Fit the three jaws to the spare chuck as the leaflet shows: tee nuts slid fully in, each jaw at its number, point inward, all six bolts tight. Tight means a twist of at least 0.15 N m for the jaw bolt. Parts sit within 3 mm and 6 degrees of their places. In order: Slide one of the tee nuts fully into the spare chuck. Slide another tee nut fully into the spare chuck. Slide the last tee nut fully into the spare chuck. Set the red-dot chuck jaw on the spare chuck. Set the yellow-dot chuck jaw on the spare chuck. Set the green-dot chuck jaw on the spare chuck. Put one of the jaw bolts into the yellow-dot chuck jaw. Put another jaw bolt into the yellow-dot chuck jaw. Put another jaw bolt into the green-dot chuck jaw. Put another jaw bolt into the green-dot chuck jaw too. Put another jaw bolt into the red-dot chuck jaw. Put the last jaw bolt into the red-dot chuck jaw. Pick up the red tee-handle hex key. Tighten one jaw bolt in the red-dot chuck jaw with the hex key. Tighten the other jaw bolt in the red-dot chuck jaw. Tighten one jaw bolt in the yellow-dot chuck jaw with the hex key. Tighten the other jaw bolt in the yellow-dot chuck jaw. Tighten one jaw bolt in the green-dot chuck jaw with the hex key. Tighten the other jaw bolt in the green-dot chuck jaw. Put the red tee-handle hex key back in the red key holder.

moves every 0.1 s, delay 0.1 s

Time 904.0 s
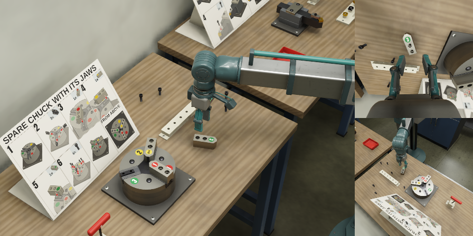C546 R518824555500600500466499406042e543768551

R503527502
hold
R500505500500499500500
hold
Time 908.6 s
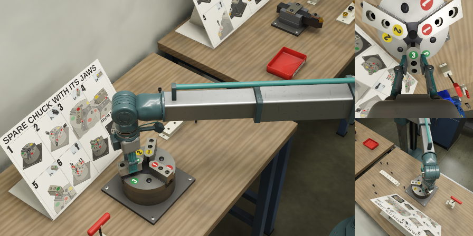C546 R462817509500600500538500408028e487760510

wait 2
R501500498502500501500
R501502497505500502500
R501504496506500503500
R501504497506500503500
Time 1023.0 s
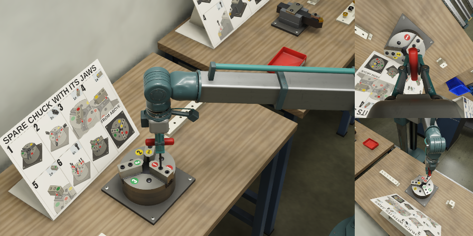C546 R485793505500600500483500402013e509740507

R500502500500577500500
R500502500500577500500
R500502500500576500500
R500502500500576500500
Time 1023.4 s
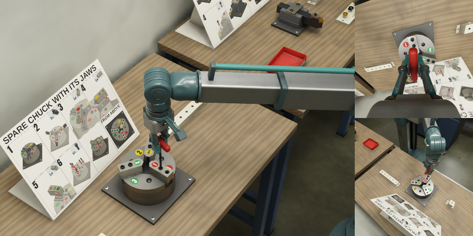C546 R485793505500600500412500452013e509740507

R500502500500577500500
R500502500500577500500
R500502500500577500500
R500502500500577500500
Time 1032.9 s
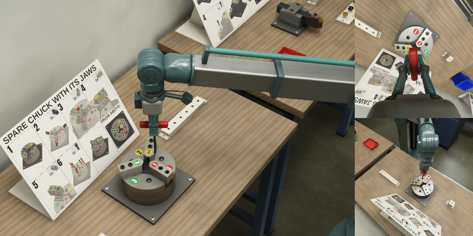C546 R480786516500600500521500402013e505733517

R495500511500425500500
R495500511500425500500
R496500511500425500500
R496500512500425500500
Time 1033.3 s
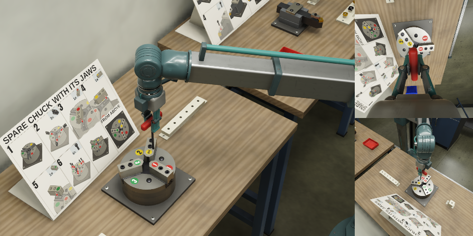C546 R478786520500600500589500454013e503733520

R496500512500425500500
R495499511500426500500
R495499511500426500500
R495500511500425500500
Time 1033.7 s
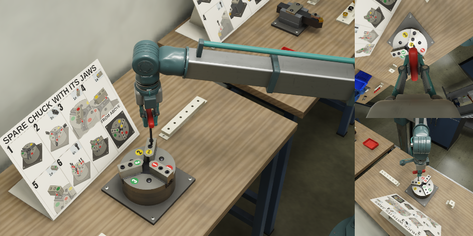C546 R477786523500600500596500528013e502733523

R496500511500429500500
R497500508500449500500
hold
R499500501500490501500
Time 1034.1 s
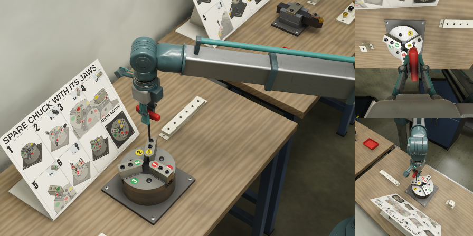C546 R476786526500600500553500585013e500733526

R500500500
hold
hold
R501508500500500499500
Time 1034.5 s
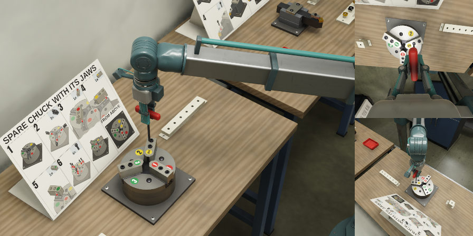C546 R476786526500600500549500587013e501733526

R501516499
R501518499
R500513500
R500507500
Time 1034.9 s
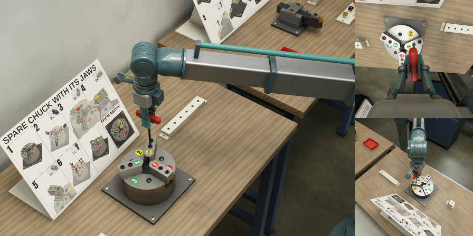C546 R476791526501600500549500587013e500737526

R500504500
R500502500500504500500
R500502500500511500500
R500501500500530500500
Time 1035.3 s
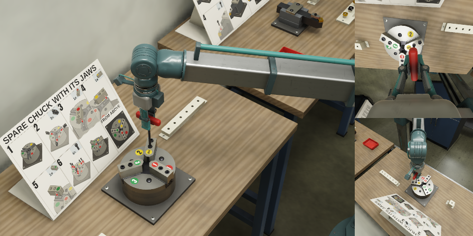C546 R476792526500600500552500585013e501738526

R500501500500550500500
R501500500500564499500
R501500500500570499500
R500500500500572499500
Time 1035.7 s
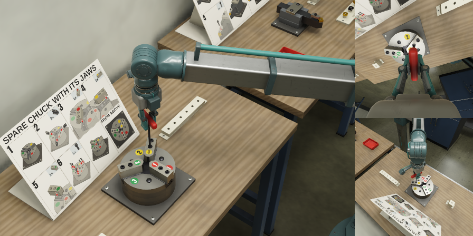C546 R476792526500600500593500536013e501738526

R500500500500573499500
R500500500500573500500
R500501500500573500500
R500501500500573500500
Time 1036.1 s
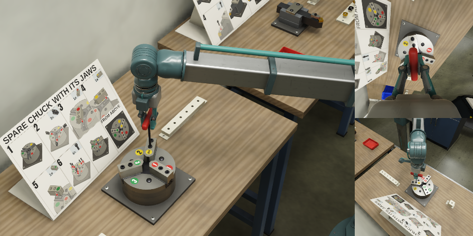C546 R476792526500600500588500453013e501738526

R500501500500573499500
R500501500500573499500
R500501500500573499500
R500501500500573499500
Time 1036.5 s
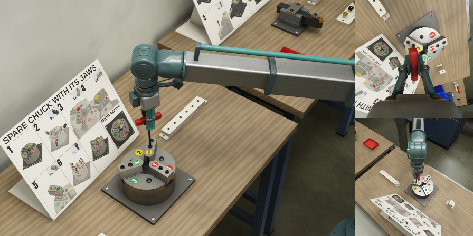C546 R476792526500600500523500403013e500738526

R500501500500572499500
R500501500500572499500
R501501500501573500500
R501501500501573500500
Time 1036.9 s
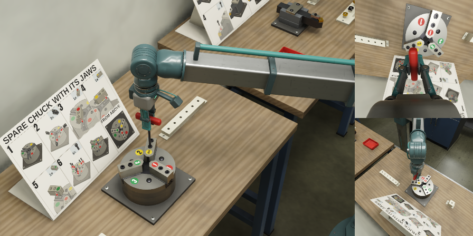C546 R476792526501600500451500413013e500738526

R500501500501573500500
R500501500500573499500
R500501500500573499500
R500501500500573499500
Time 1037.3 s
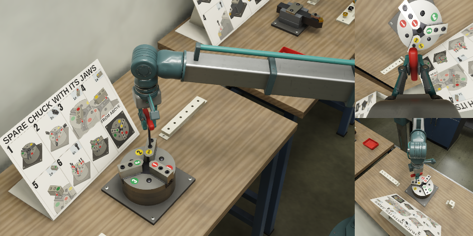C546 R476792526500600500400500490013e500738526

R500501500500573500500
R500501500500573500500
R500501500501573500500
R500501500501572499500
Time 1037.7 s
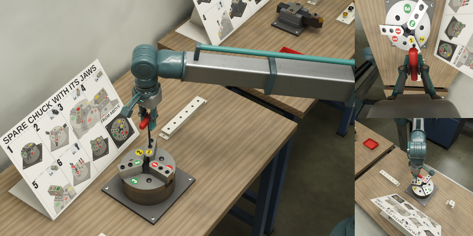C546 R476792526500600500420500560013e501739526

R500501500500569499500
R500501500500549500500
R501501500500527500500
hold
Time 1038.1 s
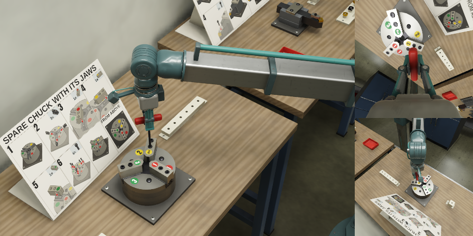C546 R476792526500600500479500598013e500739526

R500501500
R500501500
hold
R500499500
R500496500
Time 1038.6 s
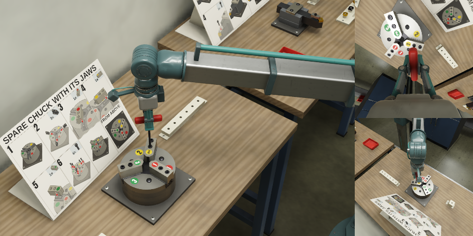C546 R476792526500600500484500599013e501739526

R500494500500486499500
R500494500500462500500
R500496500500441500500
R500499500500429500500
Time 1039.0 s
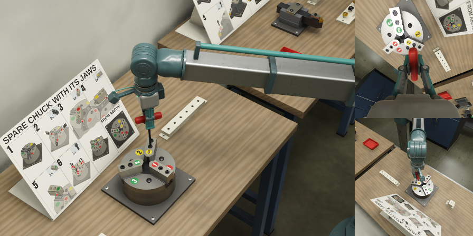C546 R476791526501600500451500587013e500737526

R500500500499425500500
R500500500499424500500
R500500500499424500500
R500501500500424500500
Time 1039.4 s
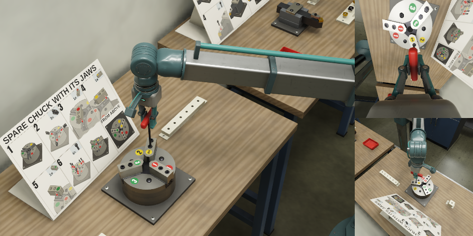C546 R476791526501600500402501518013e500737526

R500501500500424500500
R500500500500423500500
R500500500499423500500
R500500500499423500500
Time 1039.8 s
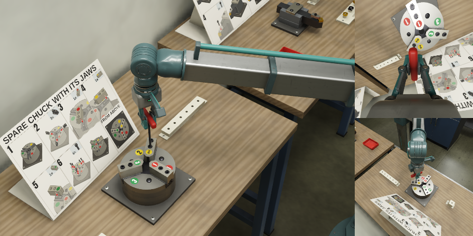C546 R476791526501600500425501434013e500737526

R500500500499424500500
R500500500500424500500
R500500500500423500500
R500500500500423500500
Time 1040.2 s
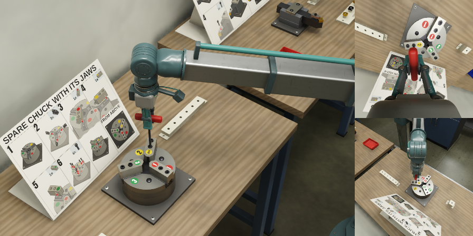C546 R476791526501600500504500400013e500737526

R500500500499423500500
R500500500499423500500
R500500500499423500500
R500501500500424501500
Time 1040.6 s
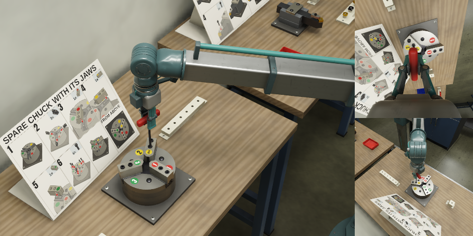C546 R476791526501600500574499432013e500737526

R500501500500424501500
R500500500500423501500
R500500500500423500500
R500499500500423500500
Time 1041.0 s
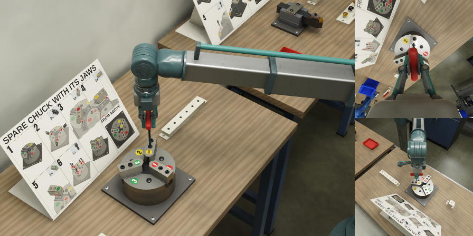C546 R476791526500600500596500526013e501738526

R500500500500437500500
R500501500500461500500
R500502500500482500500
R500503500
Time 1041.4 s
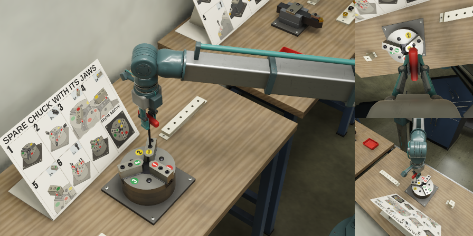C546 R476792526500600500568500573013e501738526

R500503500500512500500
R501502500500537500500
R501501500500559500500
R501500500500571499500
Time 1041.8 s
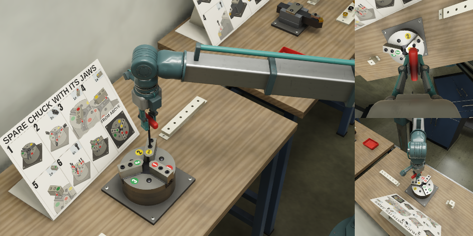C546 R476792526500600500588500548013e501738526

R500500500500575499500
R500501500500576499500
R500501500500576499500
R500501500500576499500
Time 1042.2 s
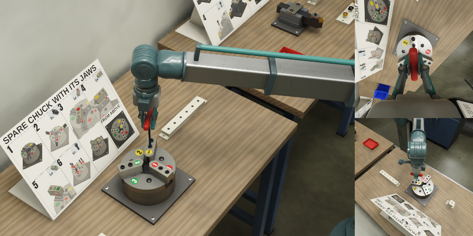C546 R476792526500600500593500463013e501739526

R500501500500577499500
R500501500500577499500
R500501500501577499500
R500501500501576499500
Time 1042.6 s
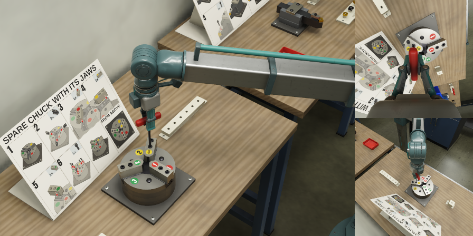C546 R476793526500600500529500404013e500739526

R500501500501576500500
R501501500500577500500
R501501500500577500500
R500502500500577500500
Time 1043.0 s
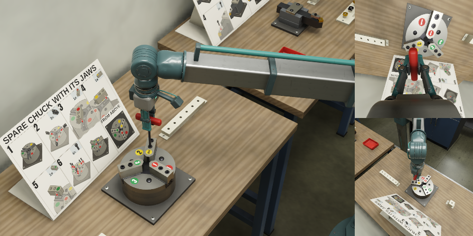C546 R476793526500600500443500418013e501739526

R500502500500577499500
R500502500500577499500
R500501500500577499500
R500501500500576499500
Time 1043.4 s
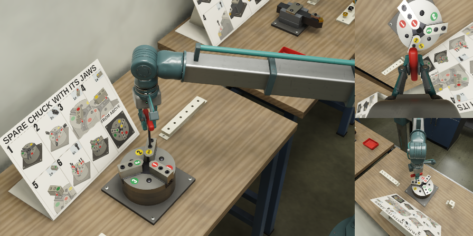C546 R476793526500600500402500482013e500739526

R500501500501576500500
R500501500501577500500
R500501500501577500500
R500500500500577500500
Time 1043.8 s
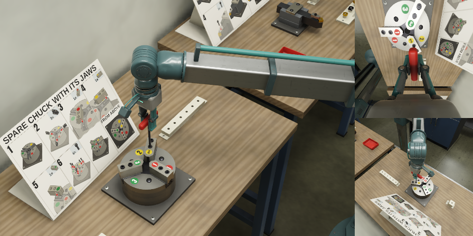C546 R476793526500600500432500574013e501739526

R500500500500563499500
R500500500500539499500
R500500500500518500500
hold
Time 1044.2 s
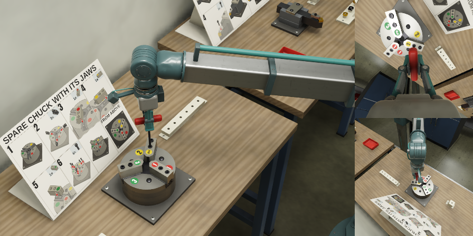C546 R476793526500600500482500598013e500739526

hold
hold
R500496500
R500493500500496500500
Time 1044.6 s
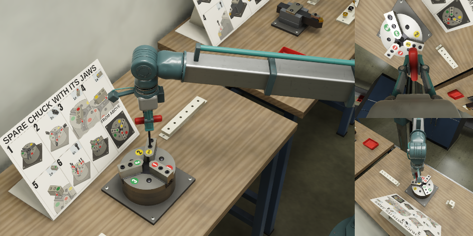C546 R476793526500600500483500599013e501739526

R500492500500475500500
R501495500500451500500
R500499500500434500500
R500500500500427500500
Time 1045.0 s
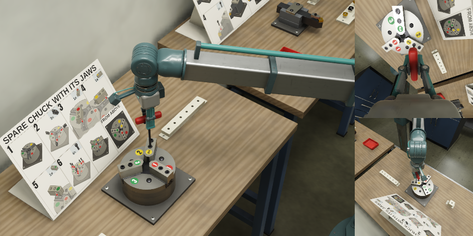C546 R476791526500600500442500582013e501737526

R500500500500424500500
R500500500500423500500
R500500500500423500500
R500501500500424500500
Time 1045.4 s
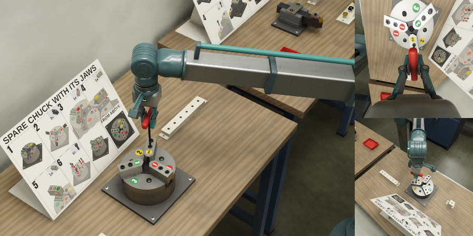C546 R476791526500600500400500507013e501737526

R500500500500424500500
R500500500500424500500
R500500500500423500500
R500500500500423499500
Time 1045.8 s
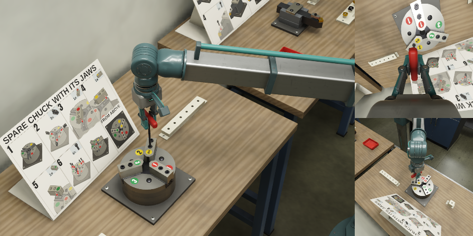C546 R476791526500600500432500426013e501737526

R500500500500423499500
R500500500500423500500
R500501500499423500500
R500501500499423500500
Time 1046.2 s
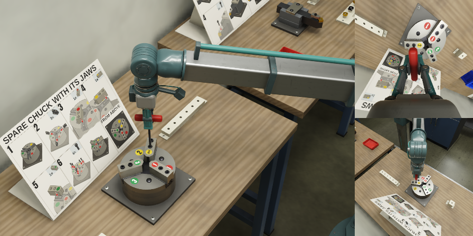C546 R476791526500600500516500401013e501737526

R500500500500424500500
R500500500500424500500
R500500500500423500500
R500500500500423500500
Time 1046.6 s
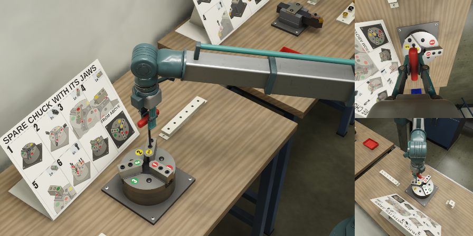C546 R476791526500600500587500450013e500738526

R500500500500423500500
R500500500500423500500
R500500500499423500500
R500500500499428500500
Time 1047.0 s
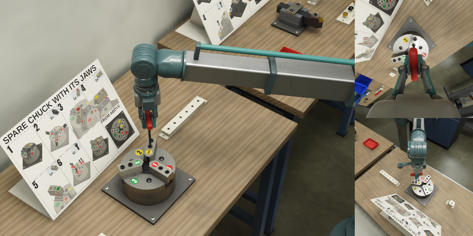C546 R476791526500600500593500537013e500738526

R500502500500449500500
R500503500500472500500
R500503499
R500503500500501500500
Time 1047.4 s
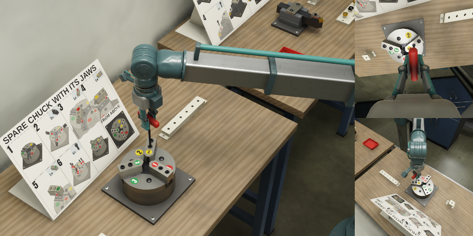C546 R476792526500600500568500574013e500738526

R500503500500522500500
R501502500500545500500
R500501500500562500500
R501500500500568500500
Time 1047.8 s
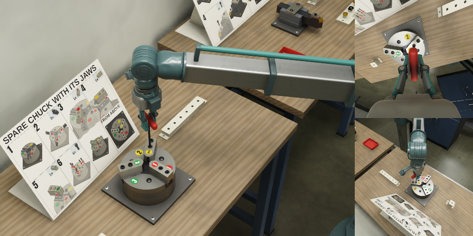C546 R476793526500600500591500541013e501739526

R500500500500570499500
R500500500500570499500
R500500500500570499500
R500500500500570499500
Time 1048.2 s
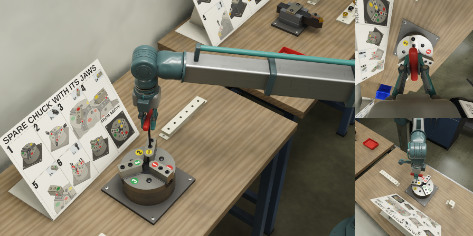C546 R476793526500600500596500472013e501739526

R501500500500571499500
R501500500500571499500
R501501500500571499500
R500501500500571499500
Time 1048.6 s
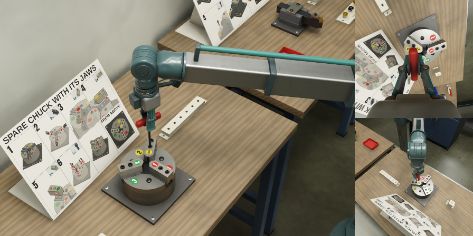C546 R476793526500600500535500406013e501739526

R500501500500571499500
R500501500501571499500
R500501500501571499500
R500501500501571500500
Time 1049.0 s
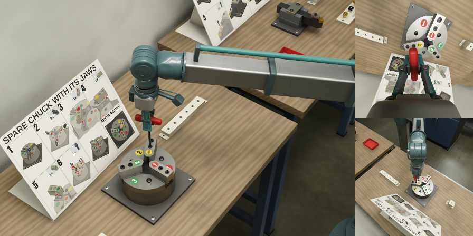C546 R476793526500600500463500407013e500739526

R500501500500571500500
R500501500500571500500
R500501500500571500500
R500501500500570499500
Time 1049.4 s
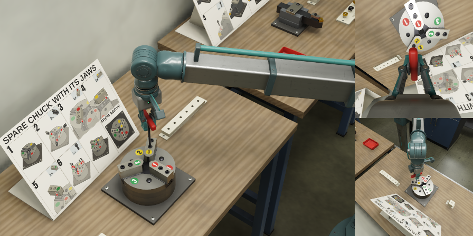C546 R476793526500600500403500474013e500739526

R500501500500570499500
R500501500500571499500
R501501500501571500500
R501501499501571500500
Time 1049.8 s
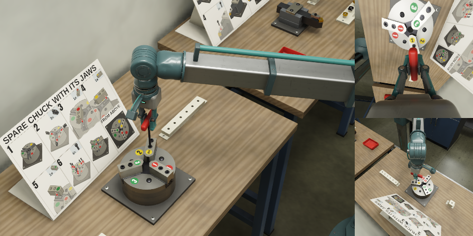C546 R476793526500600500416501554013e500739526

R501501500501571500500
R500501500500567499500
R500501500500548499500
hold
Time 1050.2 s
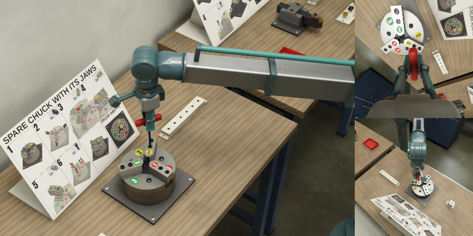C546 R476793526500600500475500597013e501739526

hold
hold
hold
hold
R500497500
